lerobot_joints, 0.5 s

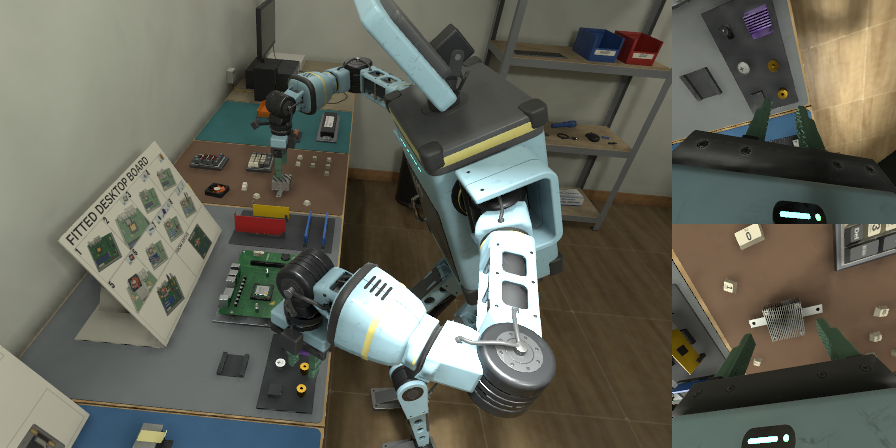R joints 123 73 -105 111 -91 82 -131, 442 -403 79, 0 -1 -100, -20 -98 1, 86. L joints 90 72 -64 115 84 -95 89, 433 385 96, -1 0 -100, -74 67 1, 34. Torso joints 416. Base. Camera 491 896 764, -15 -81 -57, -99 14 7
{"right_j1.pos": 122.6, "right_j2.pos": 73.5, "right_j3.pos": -105.0, "right_j4.pos": 111.1, "right_j5.pos": -91.3, "right_j6.pos": 81.9, "right_j7.pos": -130.8, "right_grip.pos": 78, "left_j1.pos": 90.4, "left_j2.pos": 72.1, "left_j3.pos": -64.3, "left_j4.pos": 114.5, "left_j5.pos": 84.0, "left_j6.pos": -95.0, "left_j7.pos": 88.6, "left_grip.pos": 31, "t1.pos": 415.8, "forward.pos": 0.0, "left.pos": 0.0, "turn_left.pos": 0.0}

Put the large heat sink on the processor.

{"right_j1.pos": 118.9, "right_j2.pos": 72.9, "right_j3.pos": -106.0, "right_j4.pos": 110.1, "right_j5.pos": -93.7, "right_j6.pos": 77.9, "right_j7.pos": -130.2, "right_grip.pos": 78, "left_j1.pos": 90.4, "left_j2.pos": 72.2, "left_j3.pos": -64.3, "left_j4.pos": 114.7, "left_j5.pos": 84.0, "left_j6.pos": -95.0, "left_j7.pos": 88.5, "left_grip.pos": 31, "t1.pos": 415.8, "forward.pos": -0.1, "left.pos": 0.1, "turn_left.pos": 0.0}
